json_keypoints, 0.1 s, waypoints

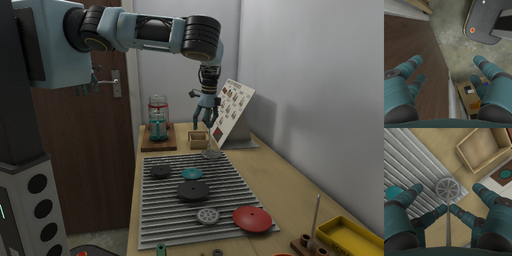R 407 -410 900, 1 9 -100, 99 -17 0, 78, tips 19 -47 131, 19 47 131, -19 9 126, -19 -8 125. L 383 202 999, 0 0 -100, -97 -26 0, 80, tips 19 48 131, 19 -48 131, -19 -48 131, -19 48 131. Base. Camera -470 -758 1201, 86 40 -32, 42 -91 -1
{"right": {"points": [405.8, -421.2, 1019.2, 358.7, -402.2, 899.9, 455.3, -418.6, 899.4], "thumb": [18.8, -47.3, 131.1], "index": [18.6, 46.9, 131.3], "middle": [-18.6, 8.5, 125.6], "ring": [-18.6, -7.9, 125.0]}, "left": {"points": [382.9, 201.9, 1119.2, 334.8, 189.4, 999.2, 431.2, 215.4, 999.3], "thumb": [19.0, 48.0, 131.2], "index": [18.6, -48.0, 131.3], "middle": [-18.6, -48.1, 131.5], "ring": [-18.6, 48.2, 131.4]}, "base": [0.0, 0.0, 0.000]}

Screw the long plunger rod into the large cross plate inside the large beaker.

{"right": {"points": [404.3, -421.3, 1018.9, 357.5, -402.8, 899.3, 454.6, -419.4, 899.3], "thumb": [18.8, -46.7, 131.1], "index": [18.6, 46.5, 131.2], "middle": [-18.6, -4.2, 118.7], "ring": [-18.6, 4.7, 118.2]}, "left": {"points": [383.6, 202.1, 1118.9, 335.6, 188.9, 998.9, 431.5, 216.4, 999.0], "thumb": [19.0, 48.2, 131.2], "index": [18.6, -48.3, 131.2], "middle": [-18.6, -48.4, 131.4], "ring": [-18.6, 48.0, 131.3]}, "base": [-0.5, -0.4, 0.000]}
